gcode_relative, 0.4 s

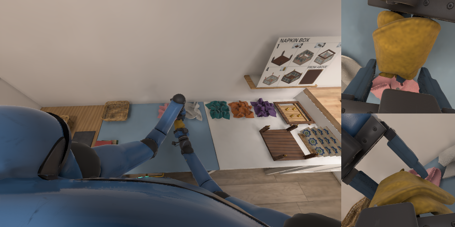R 541 88 924, 87 49 0, 41 -73 -55, 8. L 554 94 920, 0 0 -100, -49 87 0, 72. Base. Camera 99 19 1690, 54 15 -83, 27 -96 0

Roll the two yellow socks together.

T1 G91 G1 X0.0 Y0.0 Z0.0 A0.0 B0.0 C0.0 S5.5
T2 G91 G1 X1.7 Y1.0 Z-0.5 A0.0 B0.0 C0.0 S69.2
